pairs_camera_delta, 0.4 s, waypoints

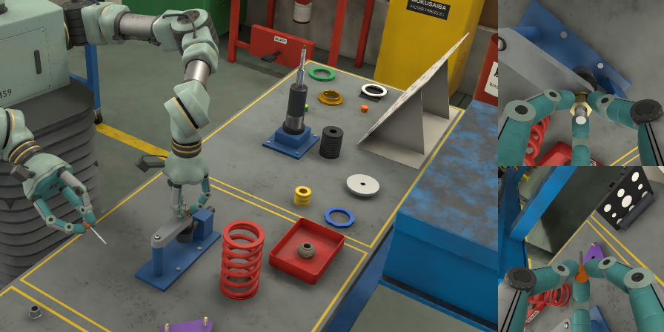R -292 100 1129, 69 71 -15, -54 65 54, 8, tips 0 -11 146, 11 6 146, -11 6 146. L -138 90 1359, -8 82 57, -62 -49 61, 15, tips 0 16 146, 14 -7 147, -13 -8 146. Base. Camera 995, 7 -82 -57

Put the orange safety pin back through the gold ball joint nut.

R: position x=+0 y=+0 z=+0 grip=-8 thumb thumb_x=+0 thumb_y=+10 thumb_z=-5 index index_x=-19 index_y=-7 index_z=-11 middle middle_x=+20 middle_y=-9 middle_z=-13 | L: position x=+0 y=+0 z=+0 rotation rx=+2.8 ry=-28.8 rz=-20.2 grip=+9 thumb thumb_x=+0 thumb_y=+5 thumb_z=+0 index index_x=+4 index_y=-2 index_z=+0 middle middle_x=-5 middle_y=-3 middle_z=+0 | base forward=+0 left=+0 turn_left=+0.0
